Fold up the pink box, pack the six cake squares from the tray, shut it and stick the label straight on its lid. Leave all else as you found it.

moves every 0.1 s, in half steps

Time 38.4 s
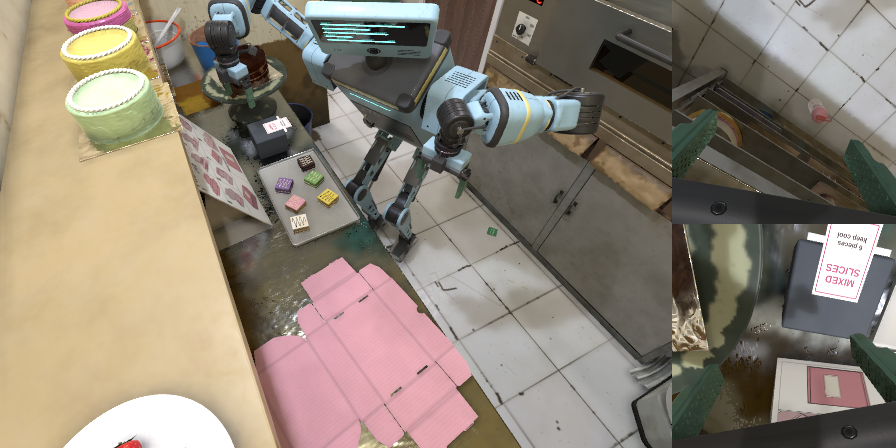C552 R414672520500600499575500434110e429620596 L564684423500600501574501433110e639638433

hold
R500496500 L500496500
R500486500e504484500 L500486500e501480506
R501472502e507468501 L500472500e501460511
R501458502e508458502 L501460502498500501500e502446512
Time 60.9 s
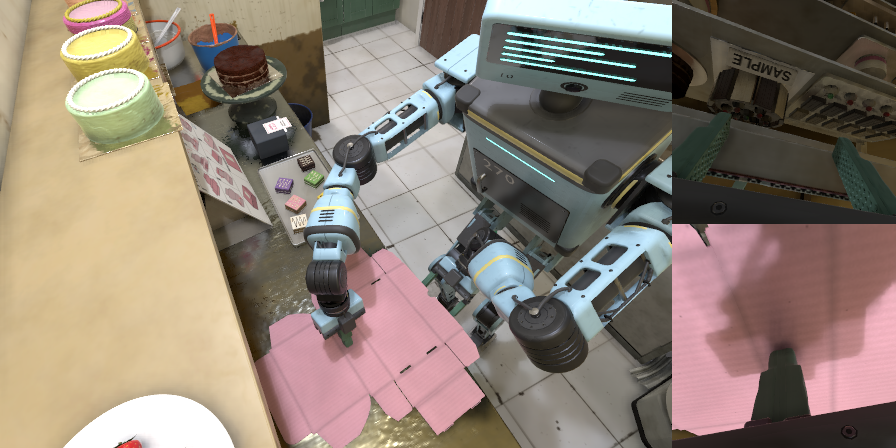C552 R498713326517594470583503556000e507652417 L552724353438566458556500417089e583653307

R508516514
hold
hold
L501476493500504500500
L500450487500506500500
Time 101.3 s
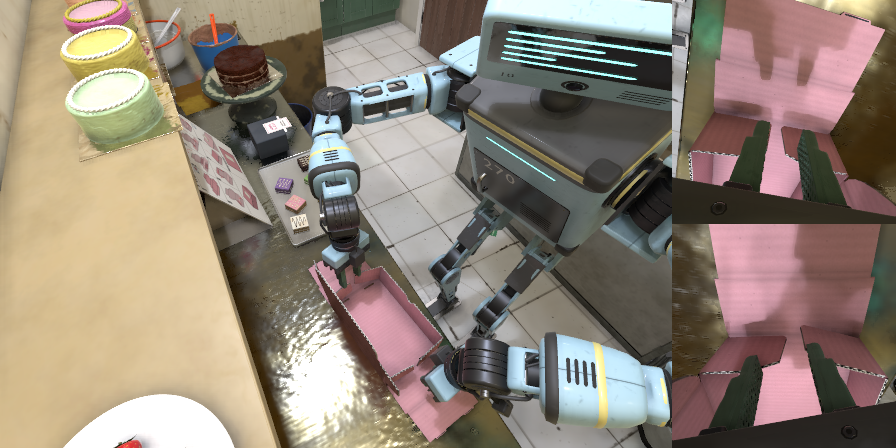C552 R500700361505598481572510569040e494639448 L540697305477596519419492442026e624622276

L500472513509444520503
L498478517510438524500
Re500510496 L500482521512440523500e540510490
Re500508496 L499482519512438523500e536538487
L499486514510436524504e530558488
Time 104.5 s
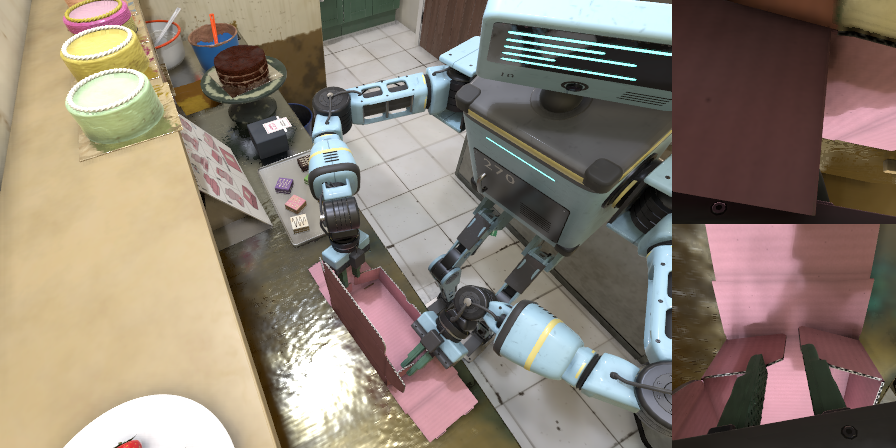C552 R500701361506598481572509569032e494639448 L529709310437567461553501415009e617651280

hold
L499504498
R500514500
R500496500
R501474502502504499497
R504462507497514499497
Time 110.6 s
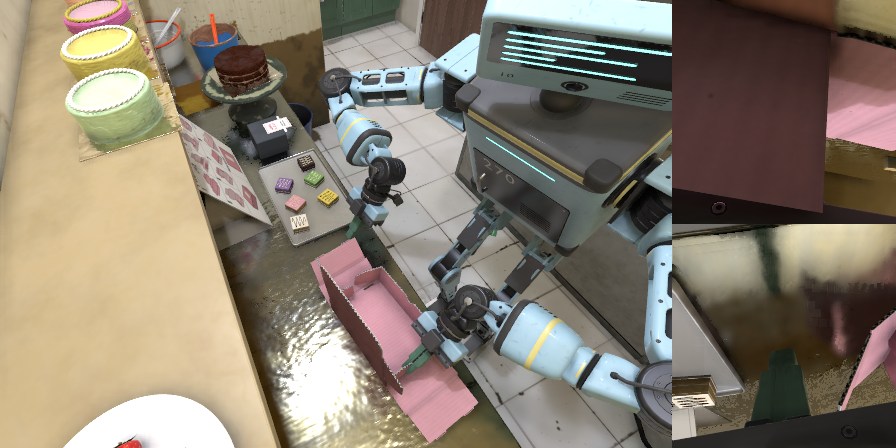C552 R500704397454584471552500415000e498646484 L529709310436566461553500415002e617650280

R468494470509500491500
R446496458510500488500
R433500454509500486500
R429502456509502486500
R437500459507500487500e490488460
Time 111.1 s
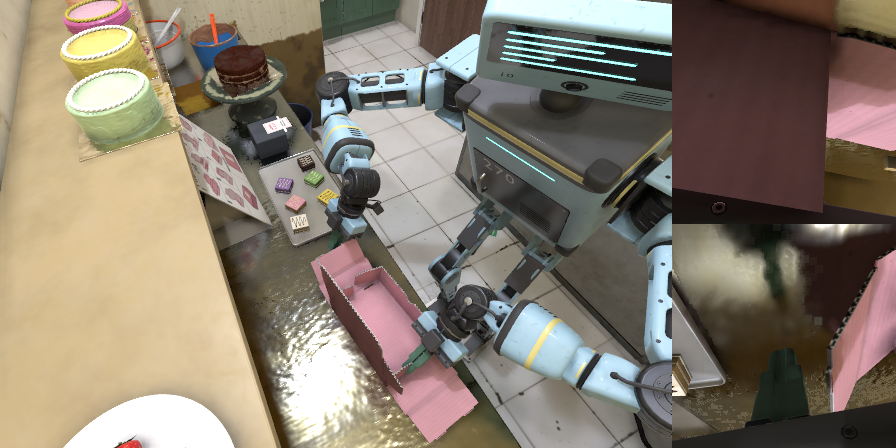C552 R488703388462590477552501415000e495644474 L529709310436566461553500415002e617650280

R464492462e492486464
R488480465501500497517
R506472472
R511466474500500500532
R515466474
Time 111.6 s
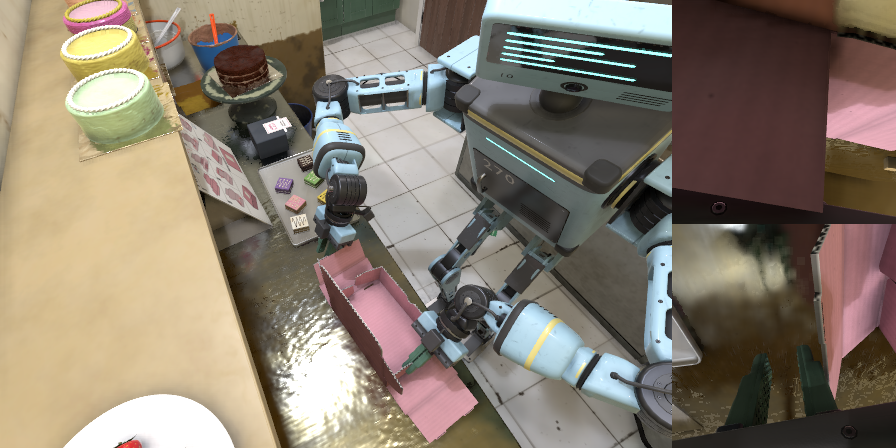C552 R483699379467592480552500415024e493641466 L529709310436566461553500415002e617651280

R516470471500500500520
R517474468
R520478465500500500507
R523484463
R529492457500500500505
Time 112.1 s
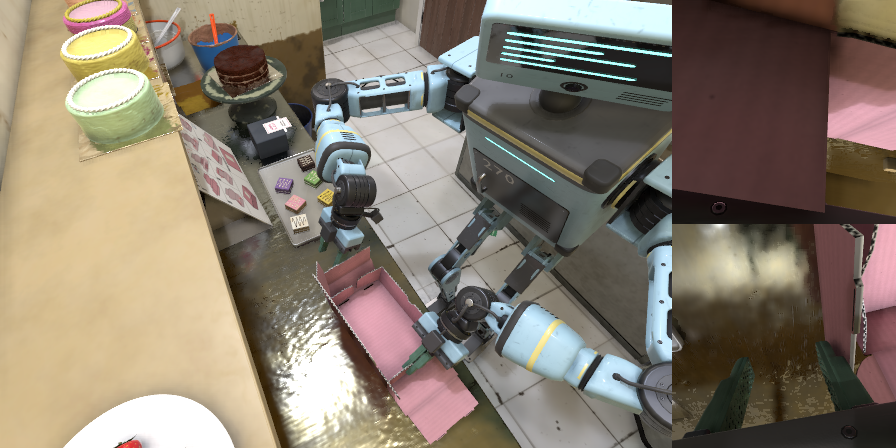C552 R488691370467592480552500415055e493639457 L529709310436566461552501415003e618651279

R531500452494500501500e502498458
R532508449488500504500
R531518452489498513500
R528530455494498519500
R523542463497498520500
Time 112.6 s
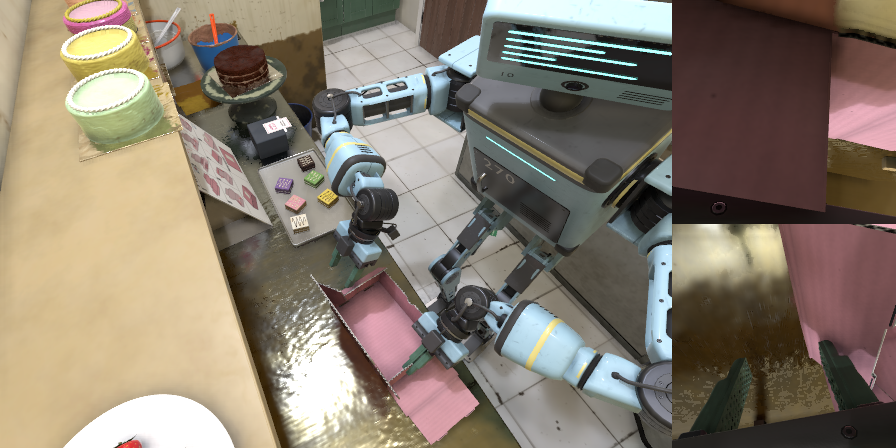C552 R494692360461588474552498415060e494640446 L529709310436566460553500415003e618650279

R515544469493500517497
R508538480490500515500
R503542489491498514490e504522491
R498542492493498513500
R495540496493500513492
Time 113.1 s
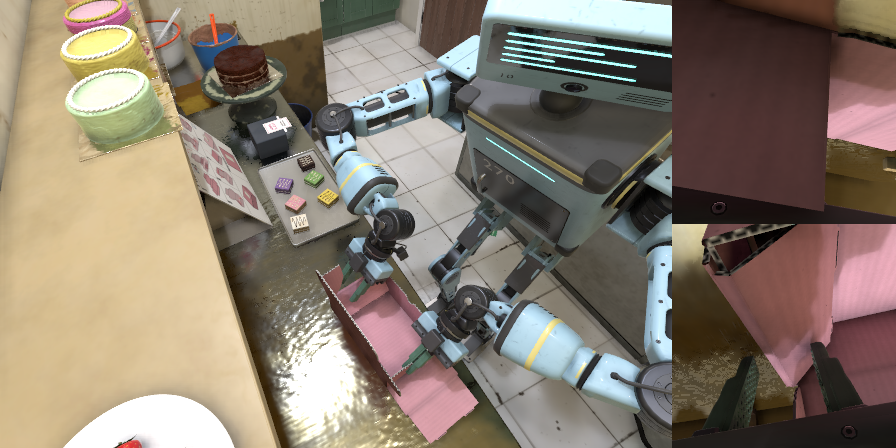C552 R497701353448579468552500415046e496647441 L529709310436566461553500415003e617651279

R495538498496500509500
R494536501499500503494
R493532504
R494526506
R497516504
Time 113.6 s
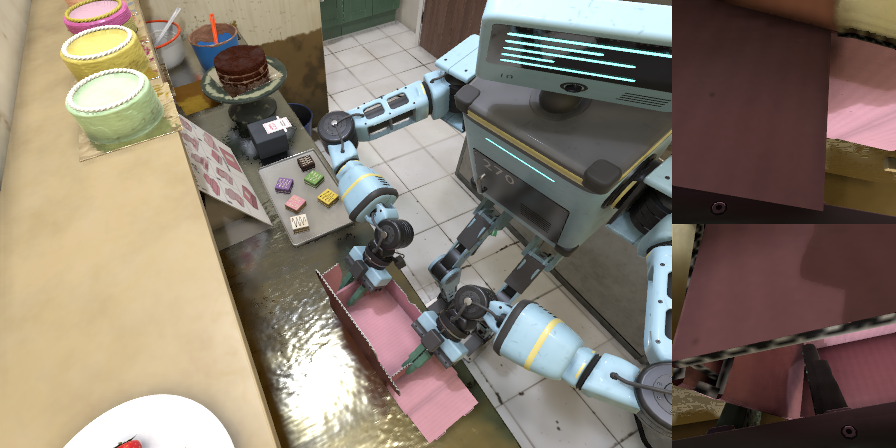C552 R496710353444576466552500415033e497652441 L529709310436567461553500415002e617651280

hold
hold
R498504501501500502468
R497502504
R497502506
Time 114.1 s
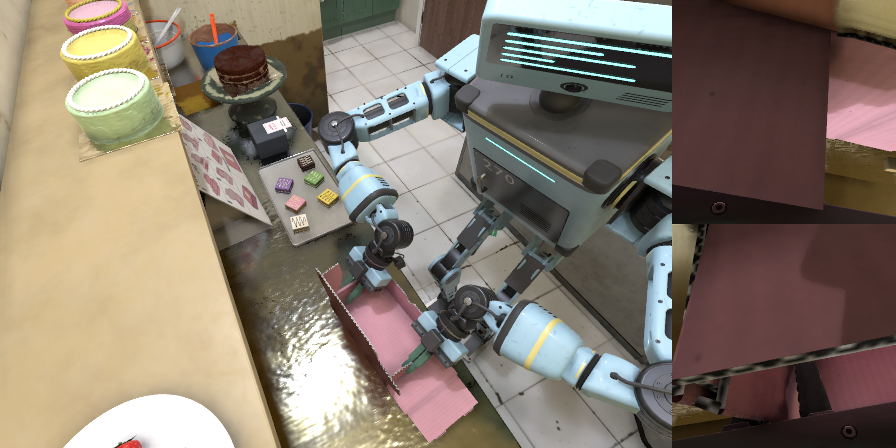C552 R496710354444576467552501415013e497652441 L529709310437567461552500415002e617651280

R494498506500500500500
R496496502
R496494502
R498494501
hold
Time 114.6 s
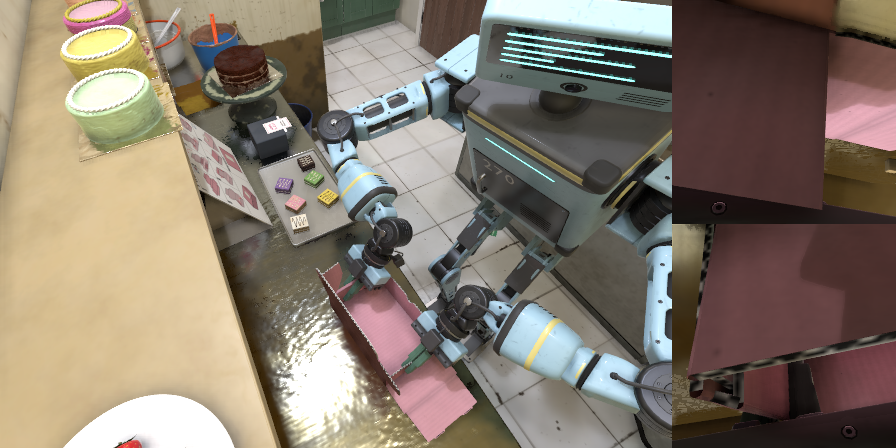C552 R495709354444576466552501415009e496652442 L529709311436567462552501415002e617651280

hold
hold
R498502501498500501508
R498506501e499498503
R498512501e499500503
R498516501e502506499
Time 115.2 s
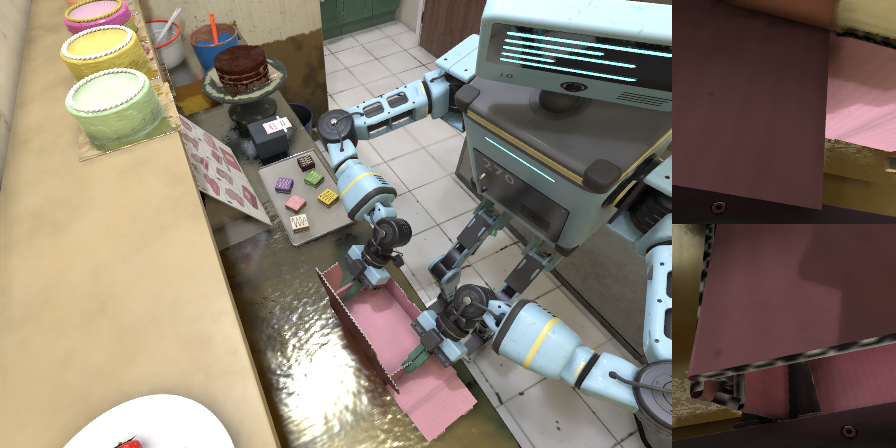C552 R495710354445576465553500415009e496651442 L529709311437567461553500415002e617650280

R498520501499500503500e502510499
R498524501
R499528503501500502508
R499530503
hold
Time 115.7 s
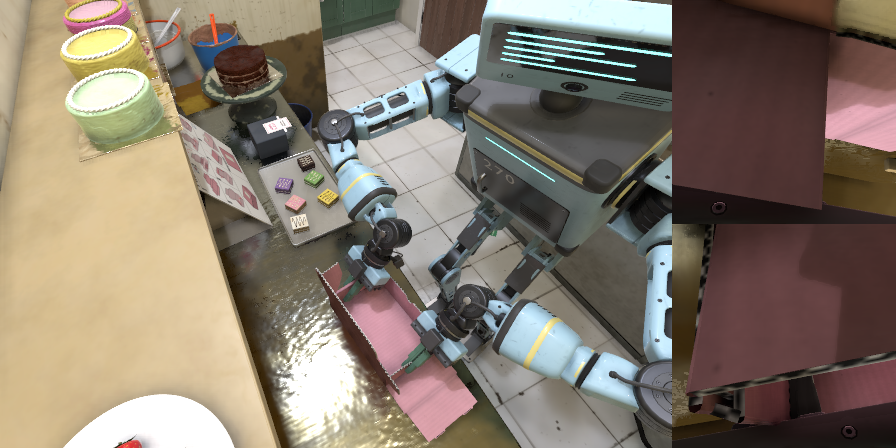C552 R495711354445576465553500415009e496652442 L529709311437567461553500415002e617651280

hold
hold
R498530501
R498534501
hold
R498534501
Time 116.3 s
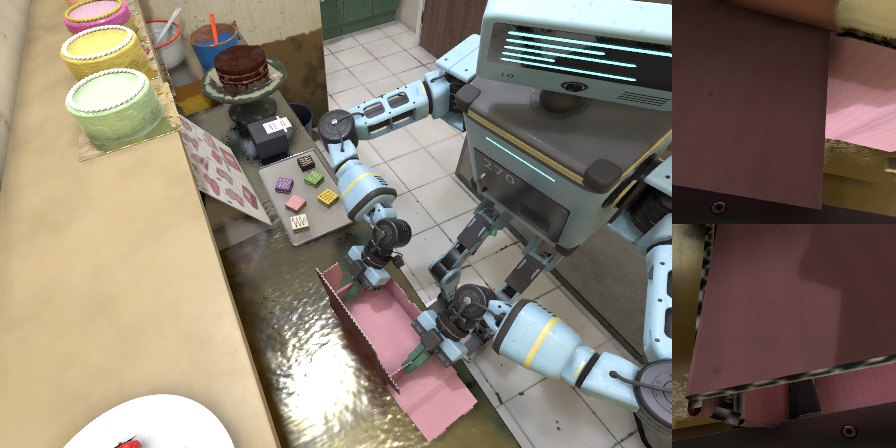C552 R495711354445576465553499415009e496652442 L529709311437567461553500415002e617651280

hold
hold
hold
R498522501
R498512501499500503514
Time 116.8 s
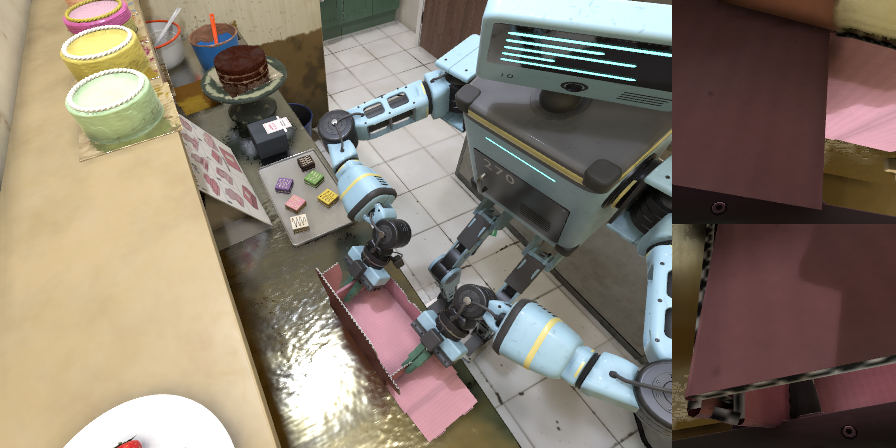C552 R495711354446576466553499415009e496652442 L529709311437567461553500415002e617651280

R498502501497500504505
R498494501
R498494501
hold
hold
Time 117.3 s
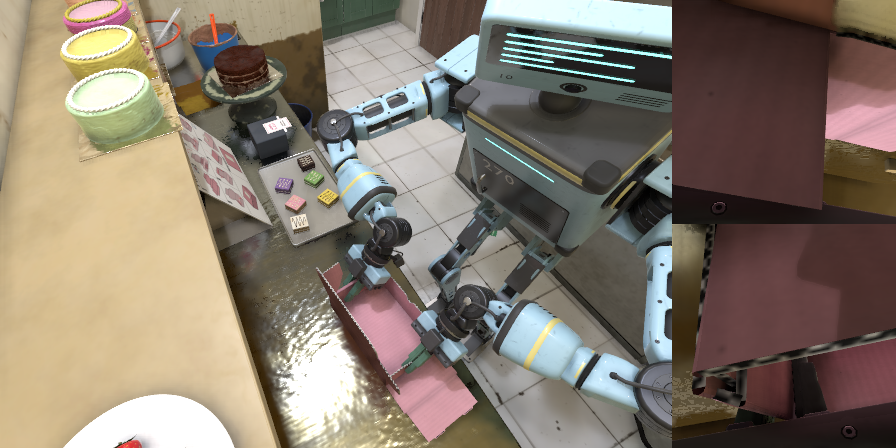C552 R496710354445576465553499415015e496652443 L529709311437567461552500415002e617651280

hold
R498500501501500502500
R498500501501500502486 L502502499500500500500
hold
hold
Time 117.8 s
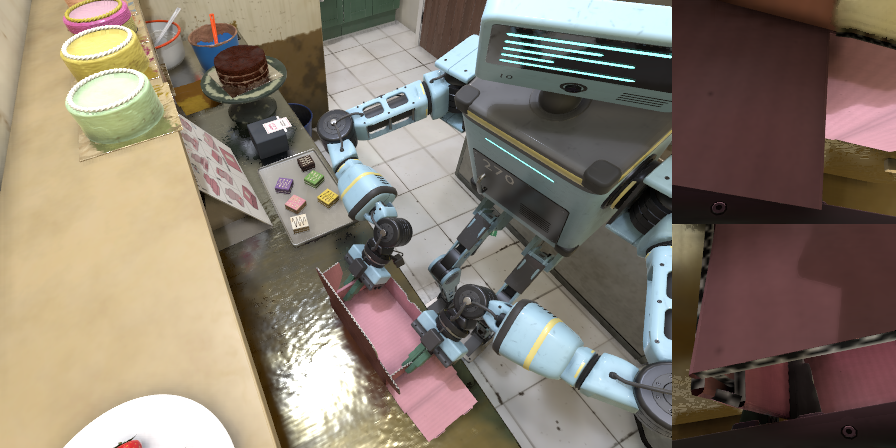C552 R495710354444575465553500415009e496652443 L529709311437567461553500415002e617651280

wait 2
R498498501
R498494501
hold
R499494498
hold
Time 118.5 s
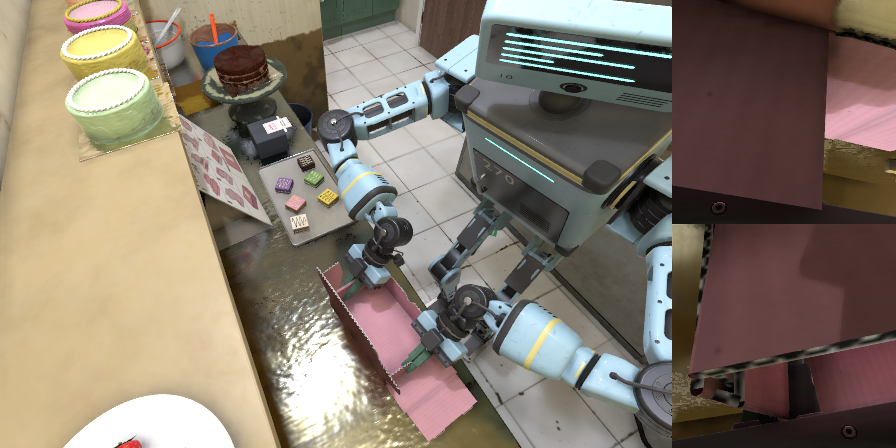C552 R495709354444575466553501415009e496651442 L529709311436567461552501415002e617651280

hold
hold
R500504500496500497509
R500510500
R501514502
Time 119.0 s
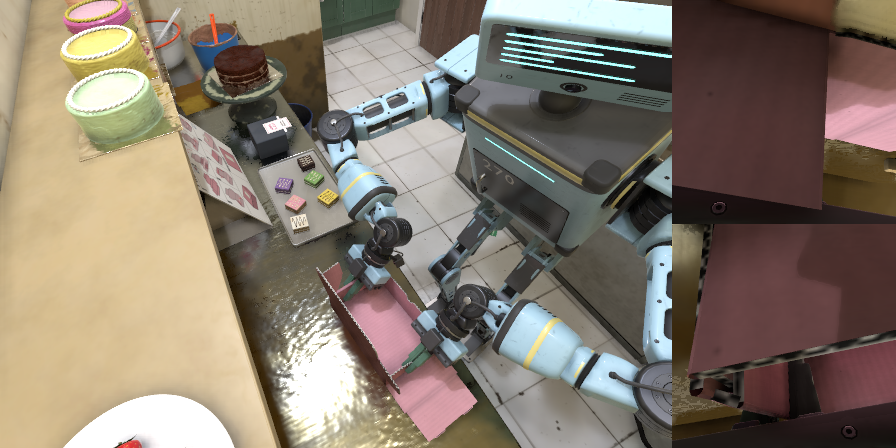C552 R495710354444575465553499415009e496652443 L529709311437567461553500415002e617651280

R500516500e502502499
R500522500
R501526502499500498509
R501528502
R500528500500500500500
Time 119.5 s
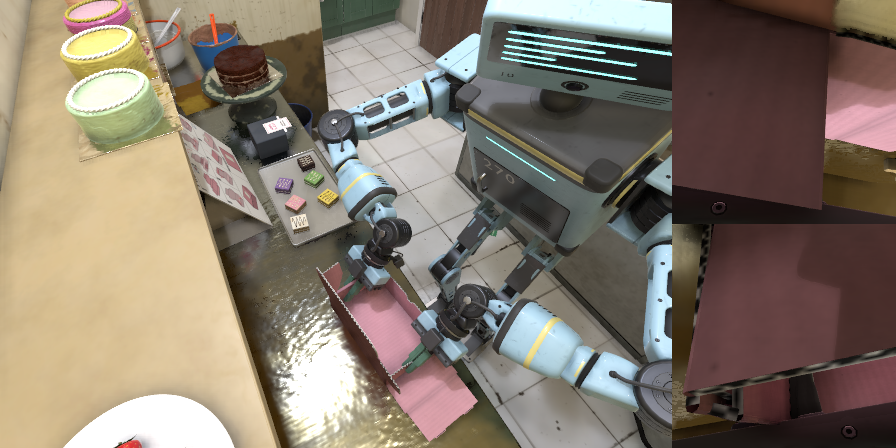C552 R496711354445576465552499415010e496652443 L529709311437567461553500415002e617650280

hold
R498526501
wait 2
R498528501
R498530501
R498532501
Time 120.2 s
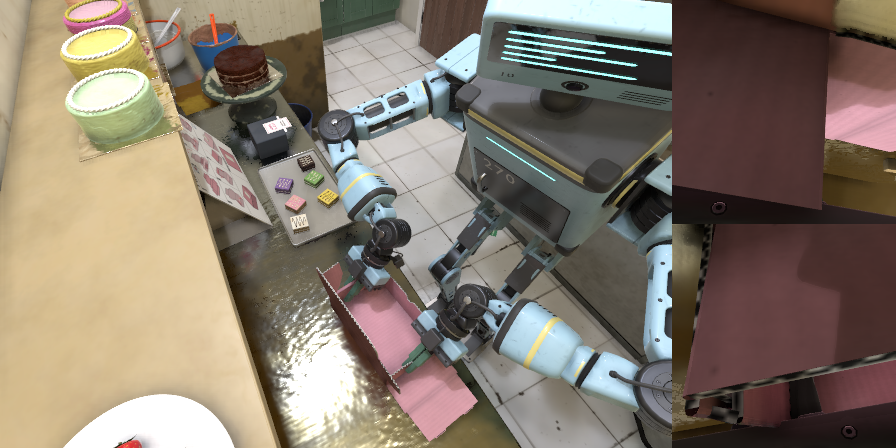C552 R496711354446577465552499415010e496652443 L529709311437567461553500415002e617651280

hold
hold
hold
R497532499
hold
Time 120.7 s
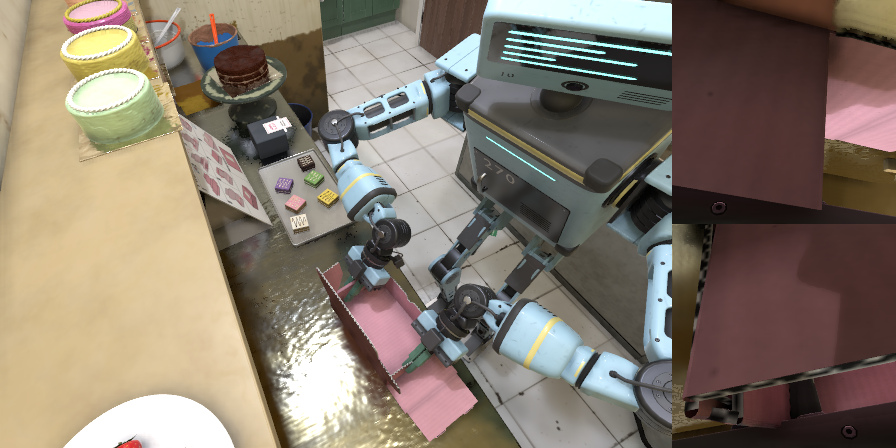C552 R496711354446577466552498415010e497652443 L529709311437567461553500415002e617651280

R497534499
hold
hold
hold
R497522499497500506507
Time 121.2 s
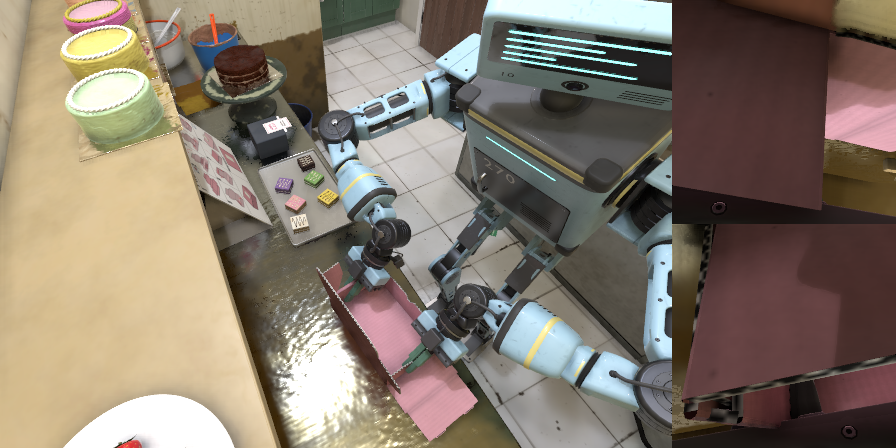C552 R496712354446577466552499415010e497652443 L529709311437567461553500415002e617651280

R498510501498500505515
R497498499497500506505
R497490499
R497492499
R497496499497500504500
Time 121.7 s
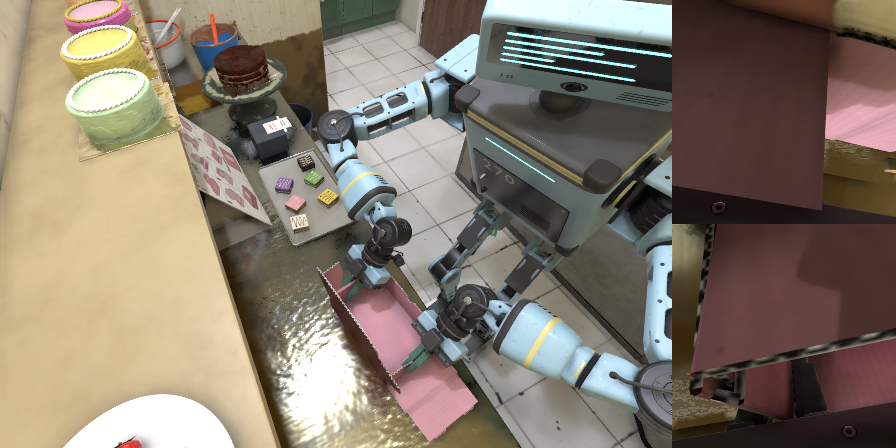C552 R496710354445576465552499415015e496652443 L529709311437567461553500415002e617651280

hold
hold
hold
R500500500500500500485
hold
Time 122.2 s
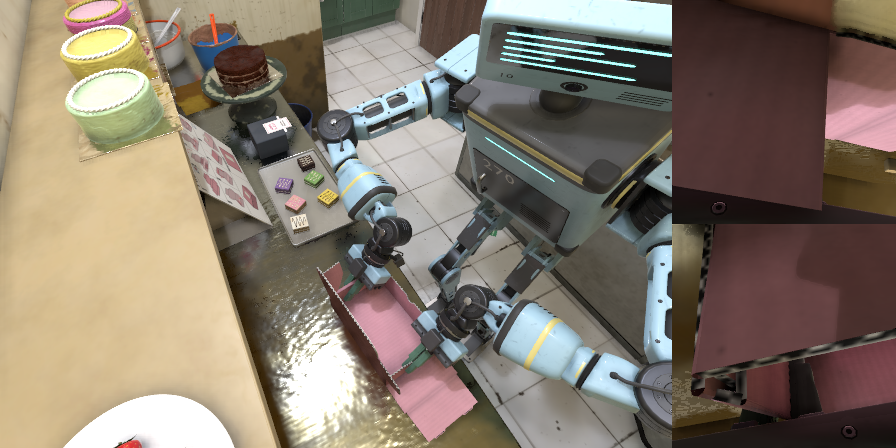C552 R496710354445576465552499415009e496652443 L529709311437567461552500415002e617650280

R498500501
L501502497
hold
R498496501
R498494501
R500492500
R500494500
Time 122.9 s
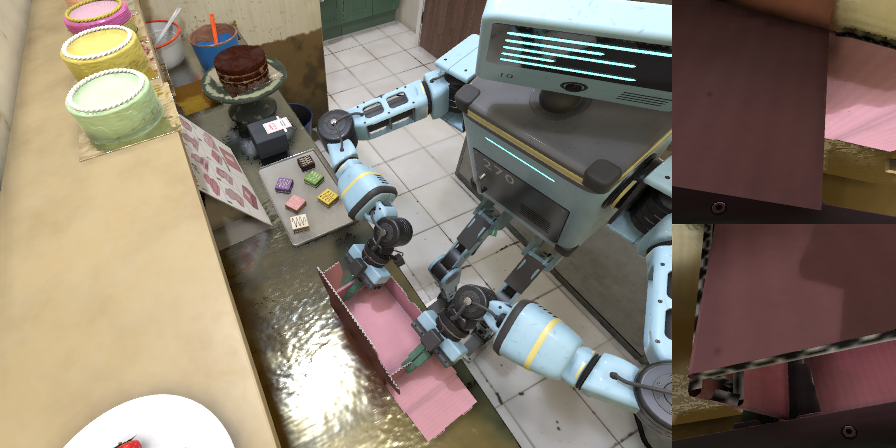C552 R495709355444576466552500415009e496652443 L529709311436567462552501415002e617650280

hold
hold
R499502498497500499507e497496504
R500510500e499500503
R500514500
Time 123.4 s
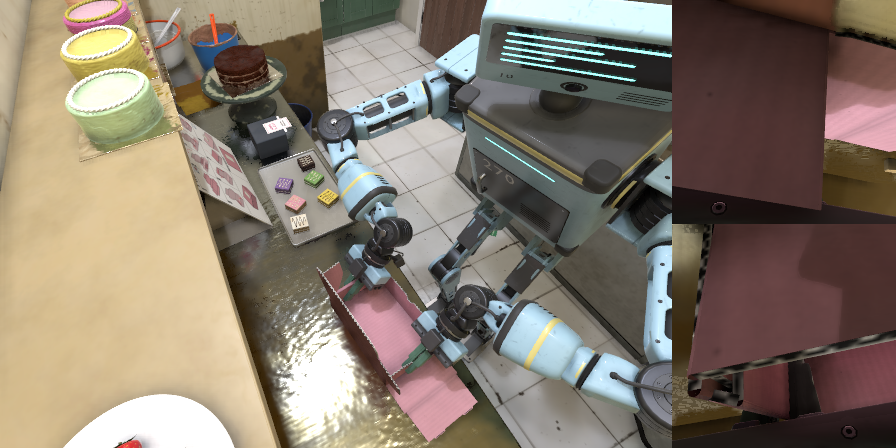C552 R496710354444576465552500415009e496651442 L529709311437567461552500415002e617651280

R498518501
R498520501500500500507
R498526501
R498530501
R498530501499500498507
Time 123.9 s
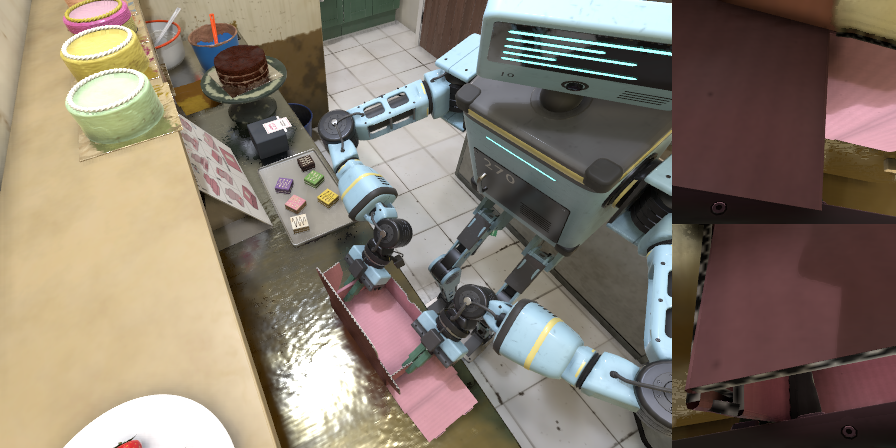C552 R496710354444575465552499415010e497652443 L529709311437567461553500415002e617650280

R498530501
R498528501500500500500
hold
hold
R498530501
R498532501
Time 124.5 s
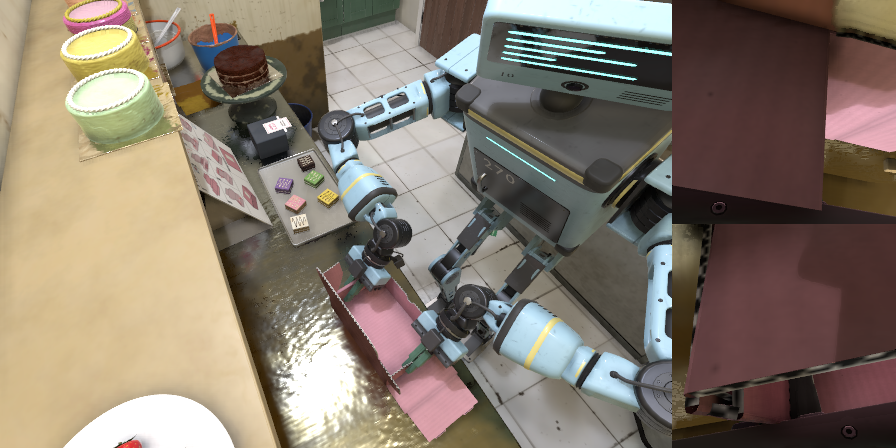C552 R496711354445576465552499415010e497652443 L529709311437567461553500415002e617651280

R498534501
R498534501
hold
hold
R498534501
hold
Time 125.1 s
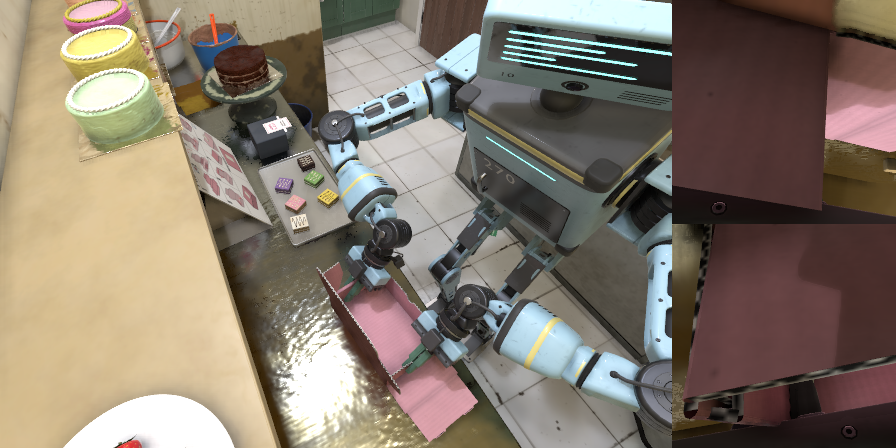C552 R496711354445576466552499415010e497652443 L529709311437567461553500415002e617651280

R498536501
hold
hold
hold
R498524501
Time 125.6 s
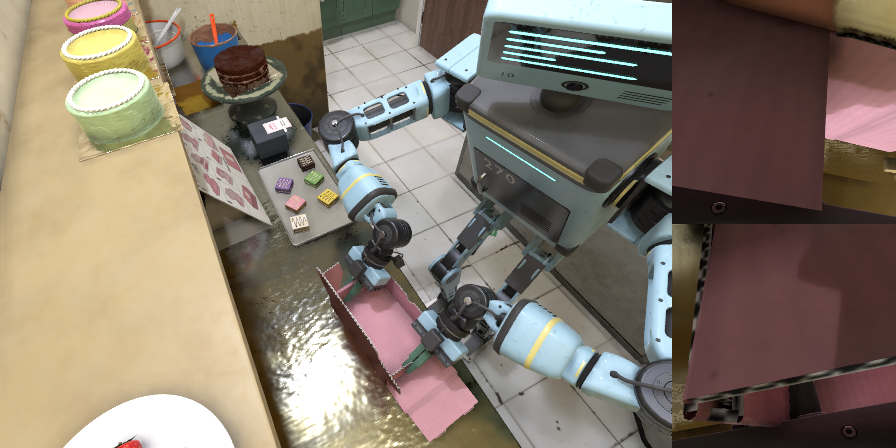C552 R496711354446576466552499415009e497652443 L529709311437567461553500415002e617651280

R498512501499500503514
R498502501497500504505
R497492499e498492501
R497492499
hold
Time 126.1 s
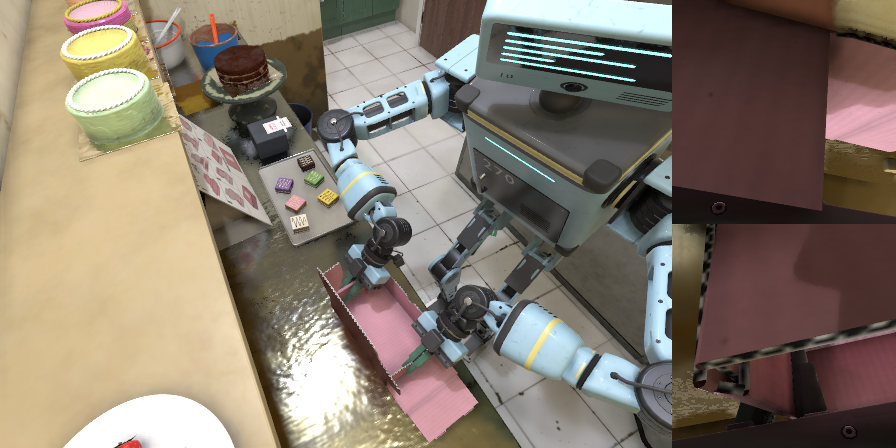C552 R495710354445576465552499415015e496651443 L529709310437567461552500415002e617650279

hold
hold
hold
R501502502500500500486
hold
R496500502
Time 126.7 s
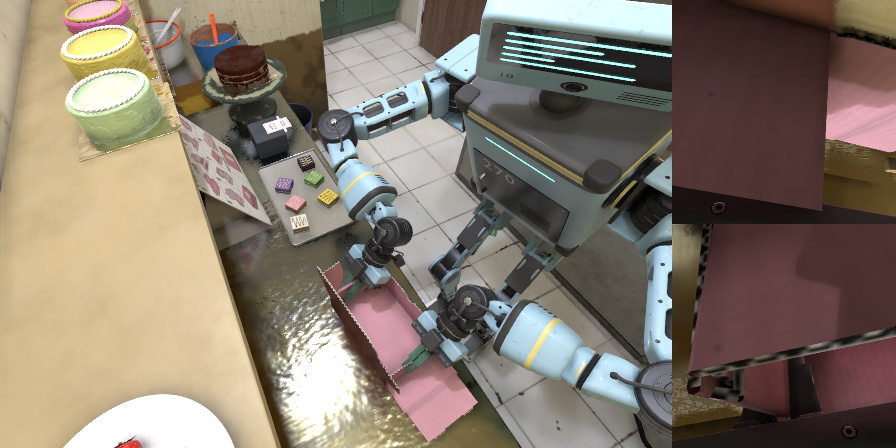C552 R496710354444575465552499415009e496651443 L529709311437567461552500415002e617650280

hold
R498500501
R498498501
R498494501
R498492501
R500494500
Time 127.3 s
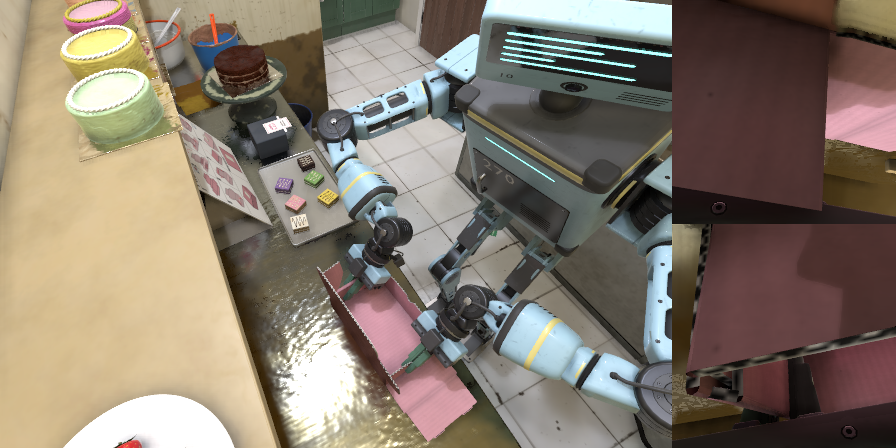C552 R495709354444575466552500415009e496651443 L529709311436567462552501415002e617650280

hold
hold
R500502500498498496509
R500508500
R500514500
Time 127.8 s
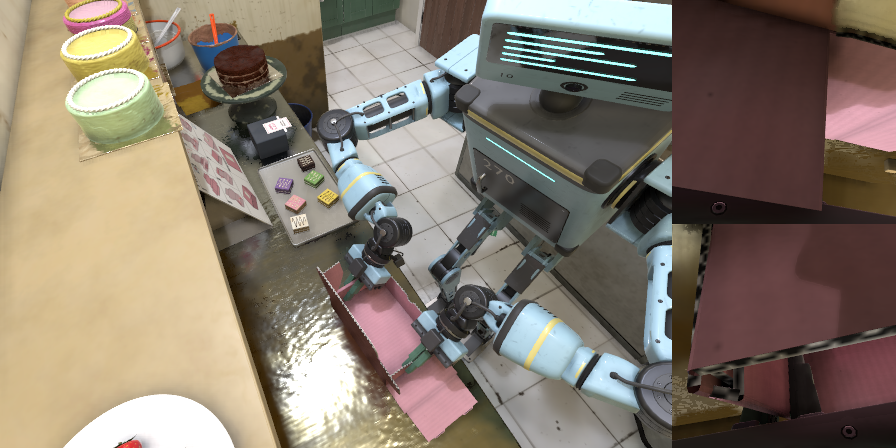C552 R496710354445575465552499415009e496651443 L529709311437567461552500415002e617650280

R500518500
R500522500
R500524500
R500526500
R500526500
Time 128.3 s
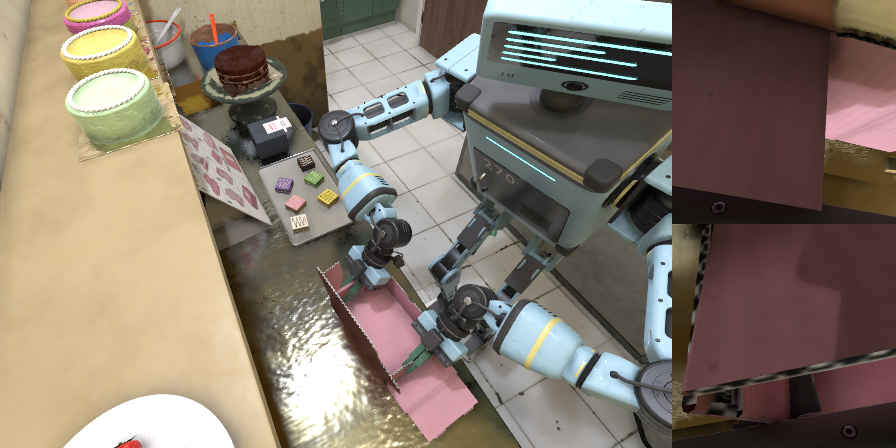C552 R496711354445576465552499415010e497652443 L529709311437567461553500415002e617650280

hold
hold
hold
R498528501
R498532501
hold
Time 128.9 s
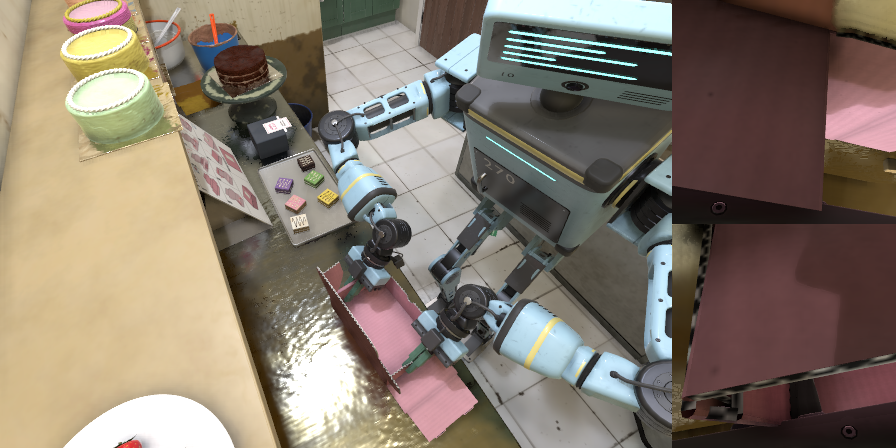C552 R496711354446577466552499415010e497653443 L529709311437567461553500415002e617651280

R498532501
hold
hold
R497532499
hold
R497534499
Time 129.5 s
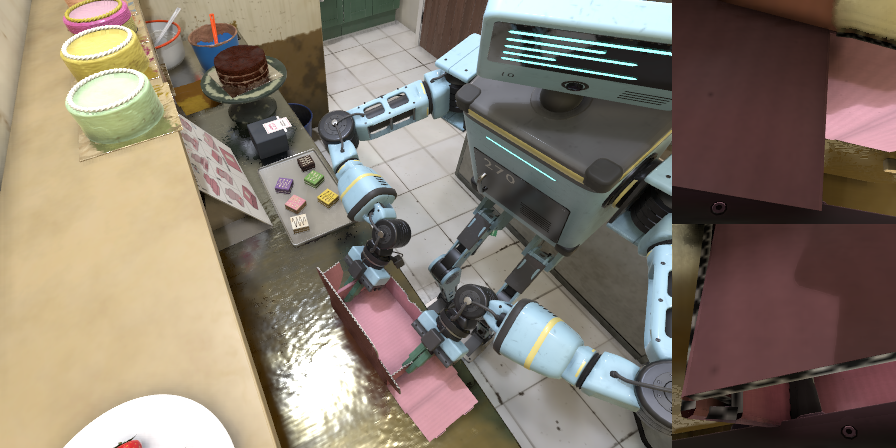C552 R496712354446577466552499415010e497653443 L529709311437567461553500415002e617651280

hold
hold
R497522499
R497510499498498505515e500500500
R497498499497498506505e498494501
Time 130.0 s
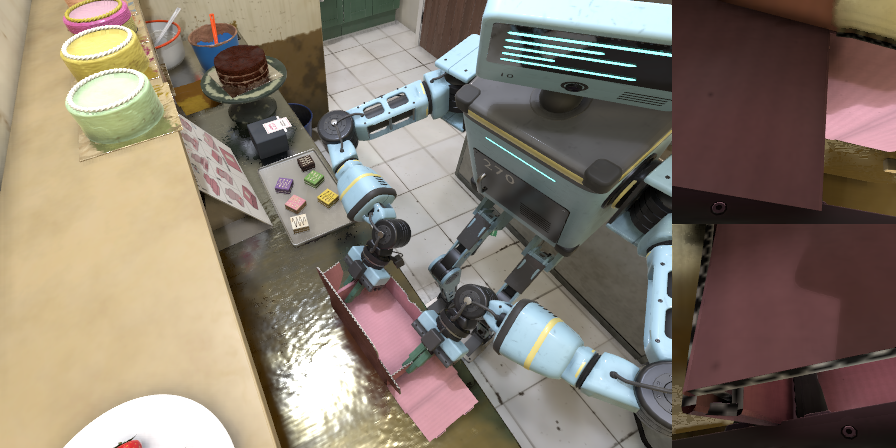C552 R496711354447577466553499415022e496652443 L529709311437567461553500415002e617651280

R497488499
R497490499497500504500
hold
hold
hold
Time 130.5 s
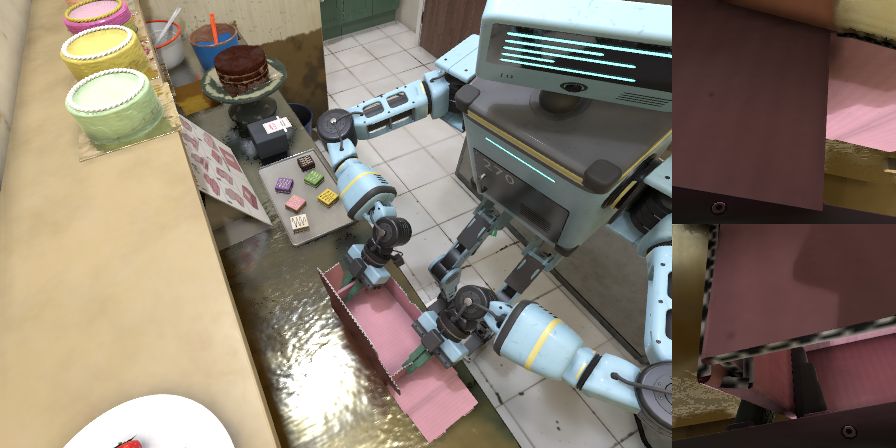C552 R495710354445576465553499415015e496651443 L529709310437567461552500415002e617650279

hold
R500502500500500500485
hold
R498500501
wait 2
R498498501
